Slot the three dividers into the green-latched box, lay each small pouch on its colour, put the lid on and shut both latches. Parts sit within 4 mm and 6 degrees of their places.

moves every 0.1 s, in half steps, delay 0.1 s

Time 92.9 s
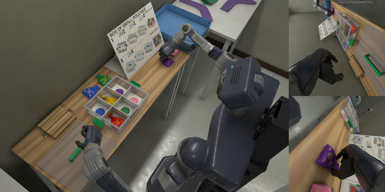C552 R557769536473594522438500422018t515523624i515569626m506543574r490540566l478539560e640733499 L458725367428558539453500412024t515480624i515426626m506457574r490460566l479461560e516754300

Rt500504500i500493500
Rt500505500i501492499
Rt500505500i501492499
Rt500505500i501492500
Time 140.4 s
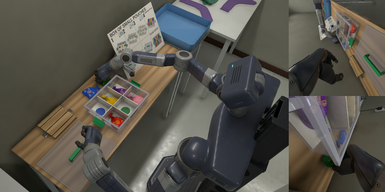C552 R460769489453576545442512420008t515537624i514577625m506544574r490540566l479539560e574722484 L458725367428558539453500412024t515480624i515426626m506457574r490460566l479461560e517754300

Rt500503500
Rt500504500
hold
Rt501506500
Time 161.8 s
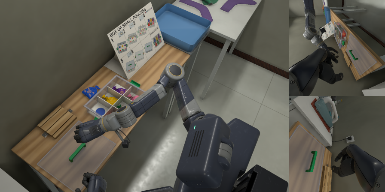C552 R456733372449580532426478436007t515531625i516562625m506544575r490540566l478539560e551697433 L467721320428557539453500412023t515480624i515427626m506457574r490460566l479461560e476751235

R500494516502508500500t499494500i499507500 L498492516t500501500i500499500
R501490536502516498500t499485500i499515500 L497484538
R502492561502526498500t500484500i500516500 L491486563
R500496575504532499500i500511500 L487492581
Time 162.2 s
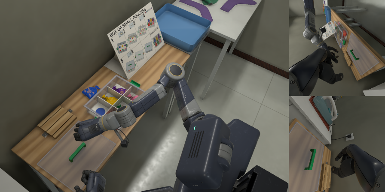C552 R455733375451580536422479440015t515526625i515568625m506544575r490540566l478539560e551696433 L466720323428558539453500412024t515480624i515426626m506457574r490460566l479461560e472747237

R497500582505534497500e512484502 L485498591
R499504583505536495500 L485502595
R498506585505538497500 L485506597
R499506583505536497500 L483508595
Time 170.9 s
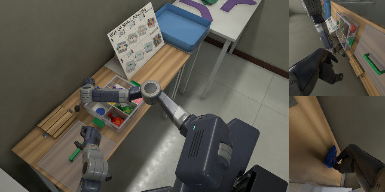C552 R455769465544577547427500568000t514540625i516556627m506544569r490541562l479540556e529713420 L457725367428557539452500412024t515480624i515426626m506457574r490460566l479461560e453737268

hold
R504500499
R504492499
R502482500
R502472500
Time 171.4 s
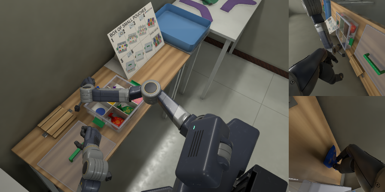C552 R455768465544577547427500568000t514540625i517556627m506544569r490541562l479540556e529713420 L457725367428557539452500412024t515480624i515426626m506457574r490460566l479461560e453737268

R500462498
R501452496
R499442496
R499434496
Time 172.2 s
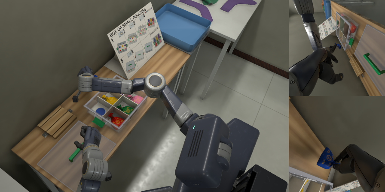C552 R454745464540576550422500562000t514539625i517555627m506544569r490541562l479540556e532702421 L457725367428557539452500412024t515480624i515426626m506457574r490460566l479461560e453737268

R510462485500464502500
R511470479500462502500
R511474475500462500500
R514474474500464502500e551482523
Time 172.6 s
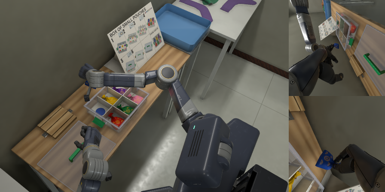C552 R455737461524577560408499538000t514539625i517555627m506544569r490541562l479540556e544696429 L457725367428557539452500412024t515480624i515426626m506457574r490460566l479461560e453737268

R514478470500464502500
R515482468500462502500
R515488468500462502500
R515490468500464500500
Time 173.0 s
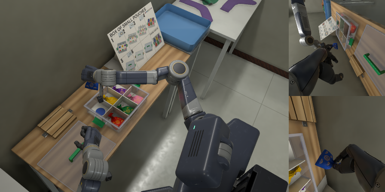C552 R457733454505576564401498511000t514539625i517555627m506544569r490541562l479540556e556693434 L457725367428557539452500412024t515480624i515426626m506457574r490460566l479461560e453737268

R515492466500464500500
R515494466498462502500e542530518
R515496466498462502500e540540518
R515498468500464502500e537532513
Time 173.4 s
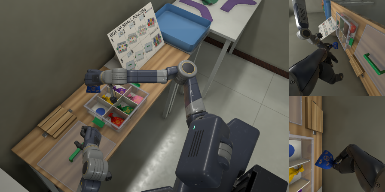C552 R459732447486577563402497482000t514539625i517555627m506544569r490541562l479540556e566696438 L457725367428557539452500412024t515480624i515426626m506457574r490460566l479461560e453737268

R515498466500464500500e533520509
R515500466500462500500
R515502466498462502500
R515504468498464502500
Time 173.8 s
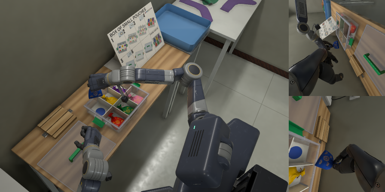C552 R461732439469576557411496455000t514539625i517555627m506544569r490541562l479540556e574702440 L457725367428557539452500412024t515480624i515426626m506457574r490460566l479461560e453737268

R514506470500464500500
R512510469500462500500
R512514471498462500500e510538503
R509516479498468502500
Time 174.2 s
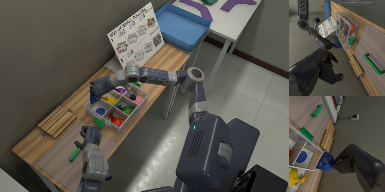C552 R463734432454576545426495432000t514539625i517555627m506544569r490541562l479540556e578710441 L457725367428557539452500412024t515480624i515426626m506457574r490460566l479461560e453737268

R508516485500474502500
R505510493500484500500
hold
hold
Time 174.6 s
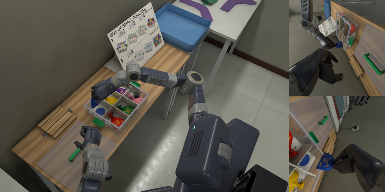C552 R464737430447576536438494422000t514539625i517555627m506544569r490541562l479540556e579717441 L457725367428557539452500412024t515480624i515426626m506457574r490460566l479461560e453737268

hold
hold
hold
hold
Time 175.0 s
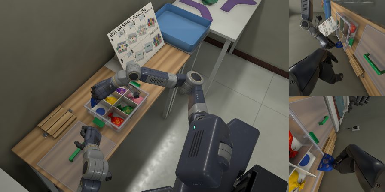C552 R464737429447577536438495422000t514539625i517555627m506544569r490541562l479540556e579717441 L457725367428557539452500412024t515480624i515426626m506457574r490460566l479461560e453737268

hold
hold
hold
hold
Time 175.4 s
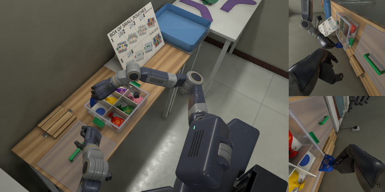C552 R464737429447577537438495422000t513539625i517555627m506544569r490541562l479540556e579717441 L457725367428557539452500412024t515480624i515426626m506457574r490460566l479461560e453737268

hold
hold
hold
hold
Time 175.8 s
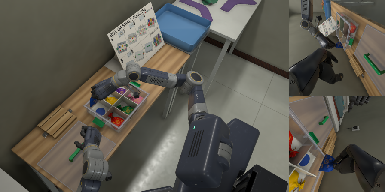C552 R464737429447577537438495422000t513539625i517555627m506544569r490541562l479540556e579717441 L457725367428557539452500412024t515480624i515426626m506457574r490460566l479461560e453737268

R508502497493502491500
R517504494487502480500
R521506493481500475500
R523510493478500473500e480484499
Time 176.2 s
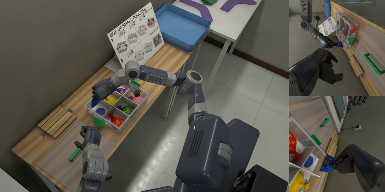C552 R467738429455584532437495422000t513539625i517555627m506544569r490541562l479540556e578715441 L457725367428557539452500412024t515480624i515426626m506457574r490460566l479461560e453737268

R523516495479502473500e482484500
R521524495485502478500
R517536492491500489500
R513546492497500495500
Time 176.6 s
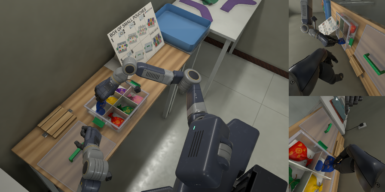C552 R472743427471594520436496424000t513539625i517555627m506544569r490541562l479540556e575713441 L457725367428557539452500412024t515480624i515426626m506457574r490460566l479461560e453737268

R509548493
R507542495e506518499
R504534499
R498526500
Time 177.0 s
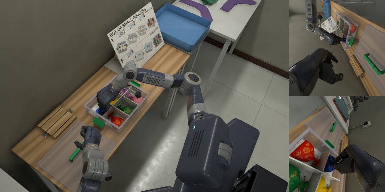C552 R473753426472594519436496424000t513539625i517555627m506544569r490541562l479540556e577719441 L457725367428557539452500412024t515480624i515426626m506457574r490460566l479461560e453737268

R487518506
R478512513500498500500
R474514515
R474518513502498500500
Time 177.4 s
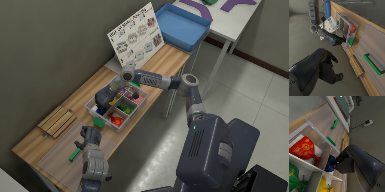C552 R470757428471594518436496423000t513539625i517555627m506544569r490541562l479540556e575721440 L457725367428557539452500412024t515480624i515426626m506457574r490460566l479461560e453737268

R478520511
R481522509500498502500
R485522508500498502500
R489518505500498500500
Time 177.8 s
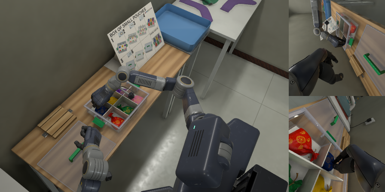C552 R465762431471594518437496422000t514539625i517555627m506544569r490541562l479540556e570724439 L457725367428557539452500412024t515480624i515426626m506457574r490460566l479461560e453737268

R496510501
hold
hold
hold
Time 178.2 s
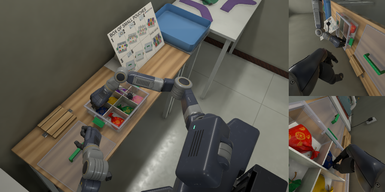C552 R464764432471594518438496422000t514539625i517555626m506544569r490541562l479540556e568725439 L457725367428557539452500412024t515480624i515426626m506457574r490460566l479461560e453737268

hold
R500498498
hold
hold
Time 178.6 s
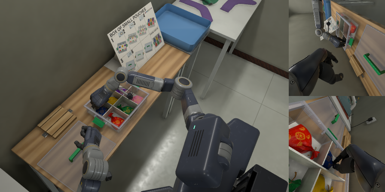C552 R463764432471594518438496422000t514539625i517555626m506544569r490541562l479540556e568725439 L457725367428557539452500412024t515480624i515426626m506457574r490460566l479461560e453737268

R503498496500498502500e502498500
R505498495498496502500e502498500
R507498495498494502500
R505498495t501508498i500494498
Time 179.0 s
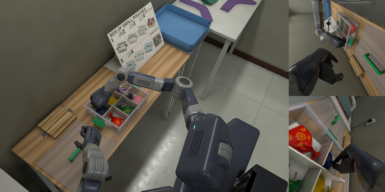C552 R464764431470594517440495421000t514539625i517554626m506544569r490541562l479540556e568725439 L457725367428557539452500412024t515480624i515426626m506457574r490460566l479461560e453737268

R503498494500498500500t501504499i500498499m500500501r500500501
R503498496500498500500t501497499i499506500m500500504r500500502l500499502
Rt501492499i499509499m500500505l500499503
Rt501491499i499508499r500500502
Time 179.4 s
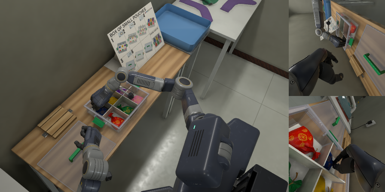C552 R464764430469594515441494419000t515539625i516557626m506544572r490541563l478540557e569726439 L457725367428557539452500412024t515480624i515426626m506457574r490460566l479461560e453737268

Ri499504499r500500502
Rt500497500
hold
Rr500500501
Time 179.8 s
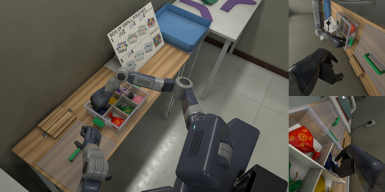C552 R464764430469594515441494419007t515531624i515562625m506544574r490541565l478539559e569726439 L457725367428557539452500412024t515480624i515426626m506457574r490460566l479461560e453737268

hold
hold
hold
R502488498t500497500i500503500 L494488487
R502476498t500495500i500505500 L484480472
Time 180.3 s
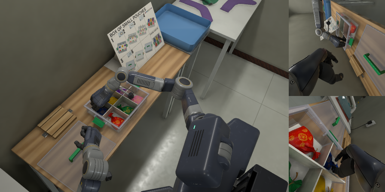C552 R464764430469594515441494419008t515530624i515562625m506544574r490541566l478539559e569726439 L457725367428557539452500412024t515480624i515426626m506457574r490460566l479461560e453737268

R502460498i500505500 L471482450
R501454496500502500500 L459486434e521512436
R503456494500510500500 L452492425e530520429
R507464493502520500500 L450500422e537528434
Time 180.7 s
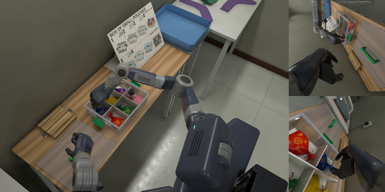C552 R464755430469594516440494420015t515526624i515567625m506544574r490541566l478539559e568722439 L449721355428557539452500412024t515480624i515426626m506457574r490460566l479461560e456738258

R511474491502528498500 L454506427e540532445
R516484486502534498500 L458510436e538532457
R518490484502536498500 L470514453e530526472
R518492484500534498500e522458503 L482516471
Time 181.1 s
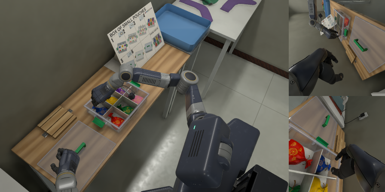C552 R467751428475594524424496436015t515526624i515568625m506544574r490541566l478539559e573716440 L439723340428557540452500412024t515480624i515426626m506457574r490460566l479461560e464744245

R518494484500534498500 L492510487
R518494486500536498500
R518496484500536500500 L502500498
R518496484500536498500
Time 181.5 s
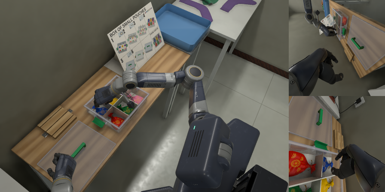C552 R471749426484594530409498458015t515526624i515568625m506544574r490541566l478539559e577707441 L438725338428557539452500412024t515480624i515426626m506457574r490460566l479461560e467748243

R518496484500534498500
R519496482500534498500e490478497
R518498484501536496500e480492497
R518496484500536498500e480492497
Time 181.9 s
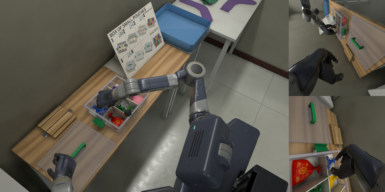C552 R475749422493594533401499483015t515526624i515568625m506544574r490541566l478539559e577700440 L438725338428557539452500412024t515480624i515426626m506457574r490460566l479461560e467747243

R518498484500536498500e476486495
R518498486500536498500e474494496
R518498486500534498500
R518500486500534498500
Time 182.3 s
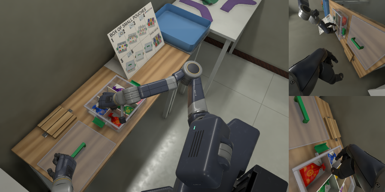C552 R479749419504594534400500510015t515526624i515568625m506544574r490541566l478539559e573698439 L438725338428557539452500412024t515480624i515426626m506457574r490460566l479461560e467747243

R518500486501536496500
R518500486499536496500
R518502486498534498500
R518504486500534498500
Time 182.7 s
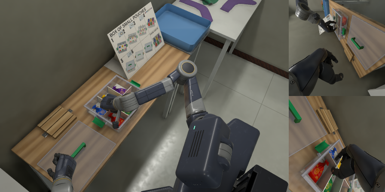C552 R483749417514594531407503536015t515526624i515568625m506544574r490541566l478539559e566696438 L438725338428557539452500412024t515480624i515426626m506457574r490460566l479461560e467747243

R518504486500536498500e463486487
R518506488498534498500e467490487
R513510492498530498500e471498490
R509512495498524498500
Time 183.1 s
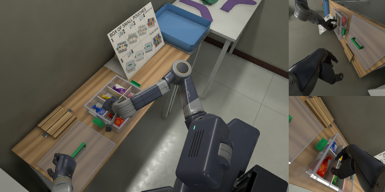C552 R487750414523594525419504558015t515526624i515568625m506544574r490541566l478539559e559694435 L438725338428557539452500412024t515480624i515426626m506457574r490460566l479461560e467747243

R506506497500514498500
hold
hold
hold
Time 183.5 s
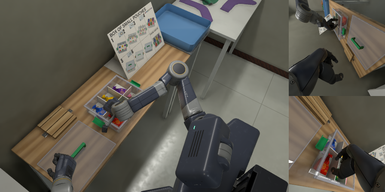C552 R488752413526594523425505565015t515526624i515568625m506544574r490541566l478539559e555694434 L438725338428557539452500412024t515480624i515426626m506457574r490460566l479461560e467747243

R502516500
R502532500498498500500
R504542499498496500500
R504542499
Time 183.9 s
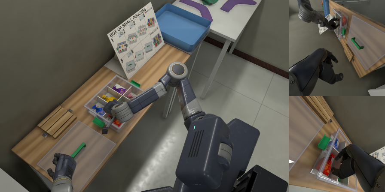C552 R488756413526594523424505565015t515526624i515568625m506544574r490541566l478539559e555696435 L438725338428557539452500412024t515480624i515426626m506457574r490460566l479461560e467747243

R502534498500498500500
R502524500e496508499
R502520500e500506502
R504516499500496502500e504506503
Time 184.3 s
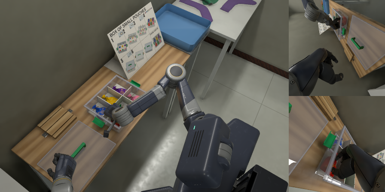C552 R488763413526594523423506564015t515526624i515568625m506544574r490541566l478539559e555700435 L438725338428557539452500412024t515480624i515426626m506457574r490460566l479461560e467747243

R506510499500492500500i500501500
R506504501500488500500
R506500499500486500500
R506500499500486500500
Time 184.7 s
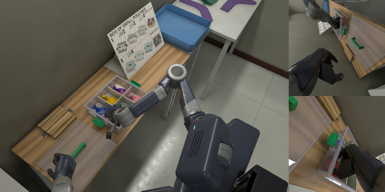C552 R489765413524594525419506558015t515526624i515568625m506544574r490541566l478539559e556701436 L438725338428557539452500412024t515480624i515426626m506457574r490460566l479461560e468747243

Ri499501501
Rt500503500i500498500
Rt500507499i500494499m500500497r500500497l501500498
Rt500506499
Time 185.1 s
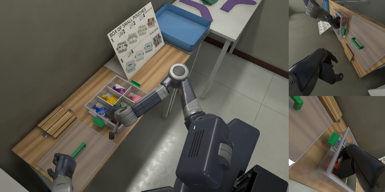C552 R489765413523594526416506554014t515527624i515568625m506544574r490541566l478539559e558701437 L438725338428557539452500412024t515480624i515426626m506457574r490460566l479461560e468747243

Rt500503499i500497499m500500497r500500497l501500497
Rm500500497r500500497l500501498
R504500501t500499500i500501500m500500498r500500499
Rt500499501m500500499
Rt500499501i500501501m500500501r500500501l500500501
